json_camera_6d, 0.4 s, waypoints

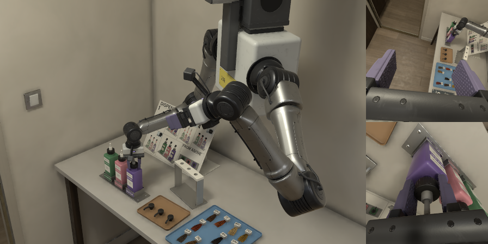R -229 198 2081, -1 89 46, -99 6 -15, 37. L 5 -19 1186, -65 18 74, 65 -38 66, 94. Base. Camera 1313, 1 -89 -46
{"right": {"position": [-0.229, 0.198, 2.081], "rotation": [0.161, 0.458, -0.874, -0.987, 0.063, -0.148], "gripper": 0.037}, "left": {"position": [0.005, -0.019, 1.186], "rotation": [-0.398, -0.908, -0.130, 0.645, -0.378, 0.664], "gripper": 0.094}, "base": [0.000, 0.000, 0.000]}

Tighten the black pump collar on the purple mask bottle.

{"right": {"position": [-0.228, 0.198, 2.081], "rotation": [-0.645, 0.350, -0.679, -0.764, -0.309, 0.566], "gripper": 0.032}, "left": {"position": [0.005, -0.019, 1.186], "rotation": [-0.398, -0.908, -0.131, 0.645, -0.378, 0.664], "gripper": 0.094}, "base": [0.000, 0.000, 0.001]}
